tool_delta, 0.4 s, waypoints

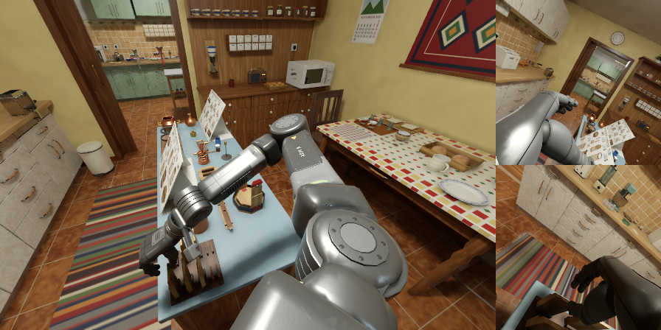R -229 524 231, -5 100 -2, -93 -5 -36, 20, tips 15 29 125, 23 64 126, 7 65 126, -10 41 66, -22 39 60. L -419 161 195, 37 28 89, 86 26 -44, 96, tips 15 12 123, 21 -106 124, 4 -106 125, -13 -107 122, -28 -104 102. Base. Head -55 37. Camera 688, 0 60 80, 100 0 0

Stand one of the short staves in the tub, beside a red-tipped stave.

R499499504500500500499t500500500i500501500m500500500r500500500l501500499 L500500500500500500500 B500500500 E500500
